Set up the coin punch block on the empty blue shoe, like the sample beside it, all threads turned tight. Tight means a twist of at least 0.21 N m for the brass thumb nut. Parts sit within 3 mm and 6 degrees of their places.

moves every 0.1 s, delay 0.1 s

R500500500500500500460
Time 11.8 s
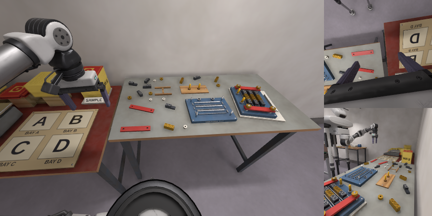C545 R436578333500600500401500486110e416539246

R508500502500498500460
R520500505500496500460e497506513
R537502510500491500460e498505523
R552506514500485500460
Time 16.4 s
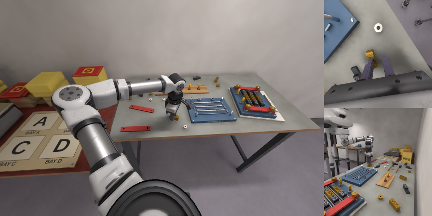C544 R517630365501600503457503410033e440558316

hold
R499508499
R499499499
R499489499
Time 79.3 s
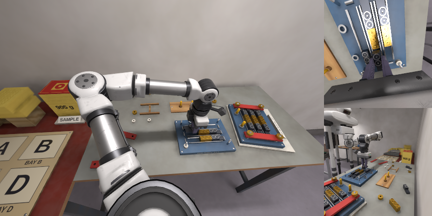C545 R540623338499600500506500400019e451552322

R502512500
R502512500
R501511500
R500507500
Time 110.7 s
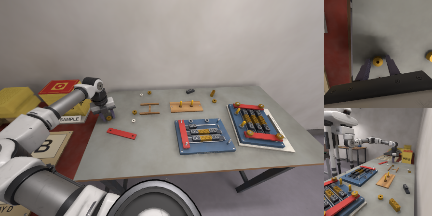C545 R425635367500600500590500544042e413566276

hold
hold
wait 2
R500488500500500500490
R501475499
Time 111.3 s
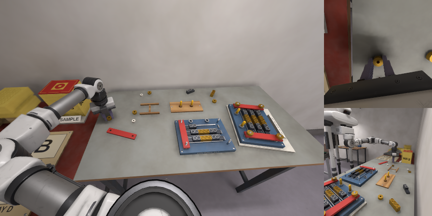C545 R425635367500600500590500544026e413566276

R508459496500498500500
R518452491499495500500
R534459484499492500500
R548473479500490500500e502481491
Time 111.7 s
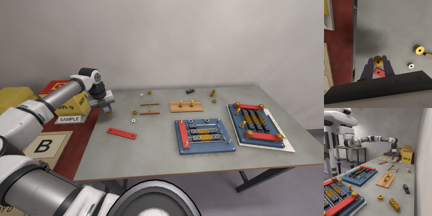C545 R428621365500600500588500547026e414558274

R557488475500489500500e501487491
R560496474500488500500
R561500473499487499500
R562501474499487499500
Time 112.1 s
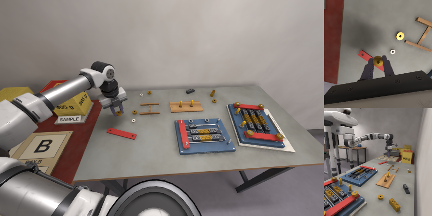C545 R453614354499600501579500562025e415550271

R562501474500487499500
R561501473500486500500e505498515
R561501473500486499500e505506521
R561501474500486499500e509501526
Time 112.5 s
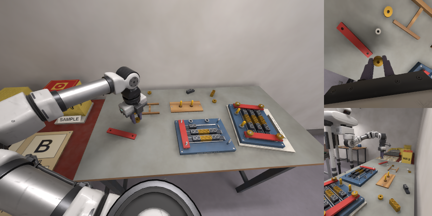C545 R477614344499600501566500576025e418548277

R561501474500487499500e516492530
R561500474500487499500e516501536
R560500474500488499500e520504541
R559500475499489499500e528495543
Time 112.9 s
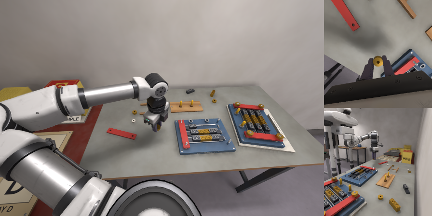C545 R499614334500600501553499585025e422546286

R559500475499490500500e535484543
R555502476500491500500e537493544
R540509482500493500500e527511538
R523515490500496499500e516517525
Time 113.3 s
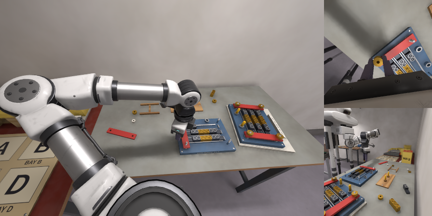C545 R523614324499600501540500592025e435543304

R509513496
hold
R500500501500499500500
hold
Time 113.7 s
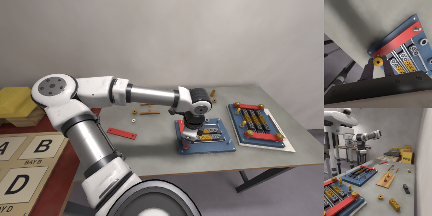C545 R529619321500600501537499593025e439547311

hold
hold
hold
R500502500
R500504500
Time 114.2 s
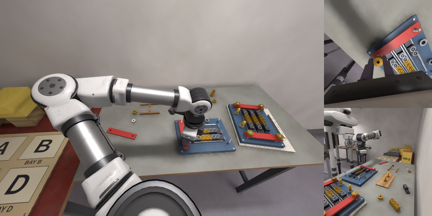C545 R529618322500600500536500593025e440547311

R500506500
R500506500
R500508500
R500508499
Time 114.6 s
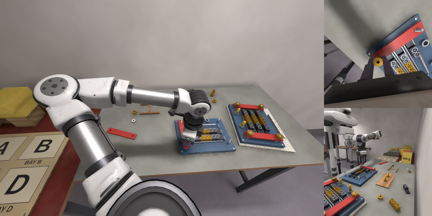C545 R529621322500600500536500593025e440548311

R500507500
R500505500
R500503500
hold
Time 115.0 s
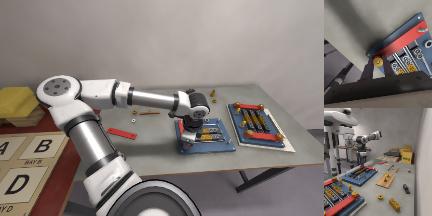C545 R529624322500600501536500593025e440549312

hold
R500501500500524500500
R500501500500548500500
R500501500500562500500
R500501500500563500500e498519504
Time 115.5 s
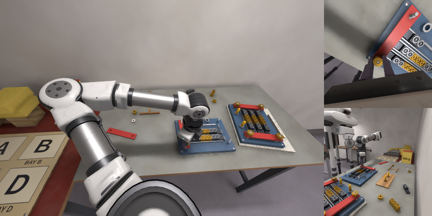C545 R529624322500600501571500571025e439551312

R500501500500563501500
R500501500500562501500
R500501500500562501500
R499501500500563501500
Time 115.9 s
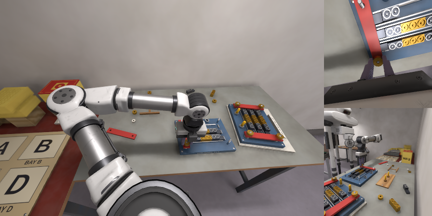C545 R530624322500600500600500492025e439558314

R499501500500563501500e499515503
R499501500501563501500
R499501501501563501500
R499501501501563501500
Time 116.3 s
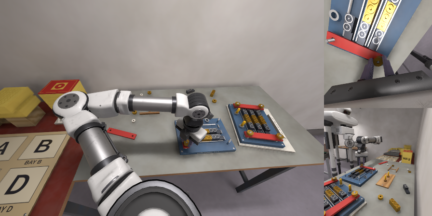C545 R530624322501600500549500413025e438564315

R499501501501562501500
R499501501501562501500e502514503
R499501501501562501500
R499501501501563501500
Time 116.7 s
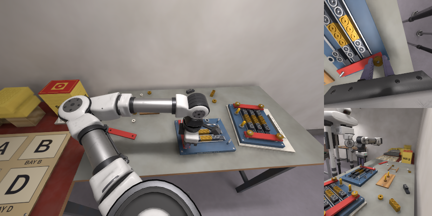C545 R530624321500600499466500406025e439570316

R499501502501563501500
R499501502501563501500
R499501502501562500500
R499501502501562500500
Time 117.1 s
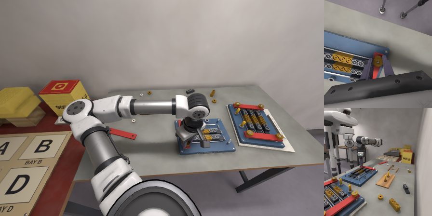C545 R530624321500600499410500456025e439572317

R499501502501563500500e502511501
R499501502501563500500
R499501502501563500500
R499501502501562500500
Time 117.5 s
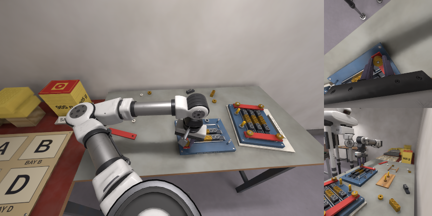C545 R529624321500600499408500540025e439576317

R500501502501562500500
R500501502501559500510
R500501502501539500509
hold
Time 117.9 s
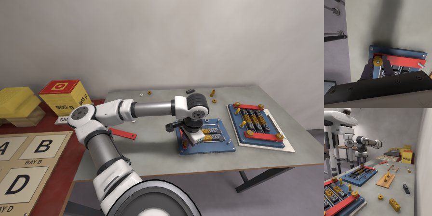C545 R529624321500600499470501595025e439579317

R500501502501503500500
hold
hold
R500499500501496500500
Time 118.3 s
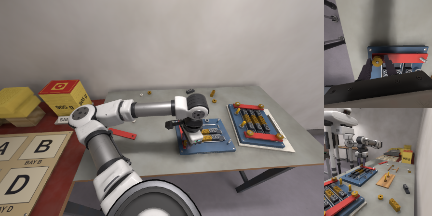C545 R529625322500600500473500596034e439579317

R500499500500476500500e499500500
R500500500500453499500
R500500500500440499500
R500500500500437500500
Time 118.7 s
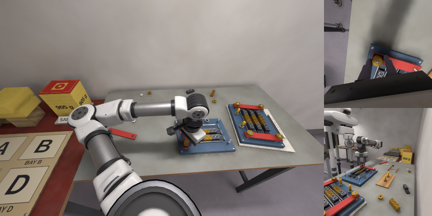C545 R529624322500600500427500569034e439578317

R500500500500437500500e500495501
R500500500500437499500
R500500500500437499500
R500500500500437499500
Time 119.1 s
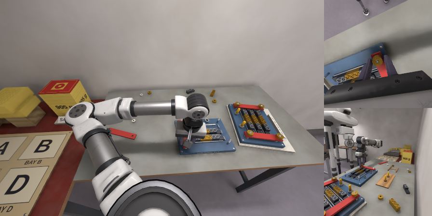C545 R529624322500600501401500488034e439574316

R501501500500437500500
R500500500500437500500
R500500500500437499500
R500500500500437499500e498493498
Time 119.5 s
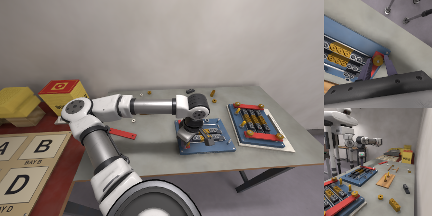C545 R529624322499600501447500416034e439570316

R500500500500437499500
R500500500500437499500
R500500500500437499500
R500500499500437499500e500490498
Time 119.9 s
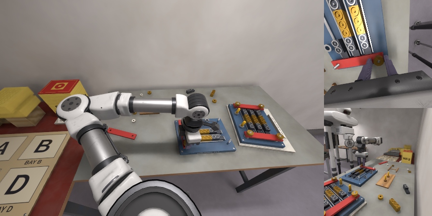C545 R529624322500600501521501402034e438567316

R500500500500437500500
R500500500500437500500
R500500500500438500500
R500500500500437499500e499490497
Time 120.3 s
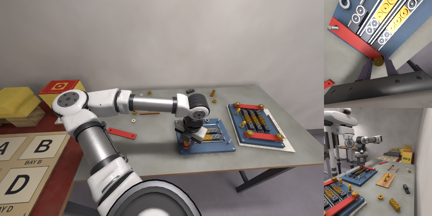C545 R529624322499600500589501454034e439562315

R500500500500437499500
R500500500500437499500
R500500500500437500500
R500500500500437500500e502486498
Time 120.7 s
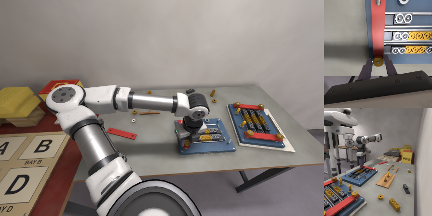C545 R529624322500600500587500549034e439555313

R500500500500437500500
R500500499500441499485
R500500499500462500500
R500500500500484500500
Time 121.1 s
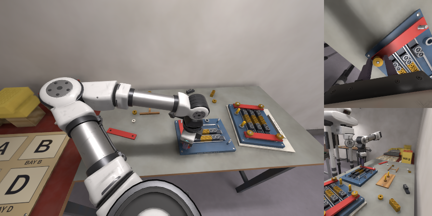C545 R529624322500600501530499595027e440550312

hold
hold
hold
R500500500500525500490
R500500500500549500500e497516503
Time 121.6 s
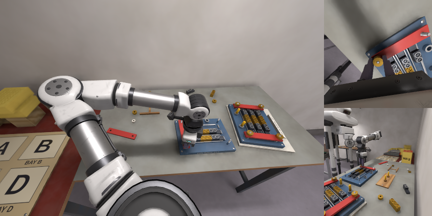C545 R529624322500600501529500596026e440550313

R500500500500562500500
R500500500500563500500
R500500500500563501500
R500500500500563501500
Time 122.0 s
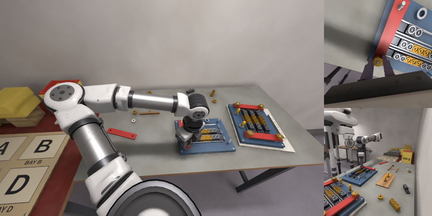C545 R529624322500600500586500551025e439555313

R500500500500563501500e499517504
R500500500500563501500
R499500500500563501500
R499500500500563501500
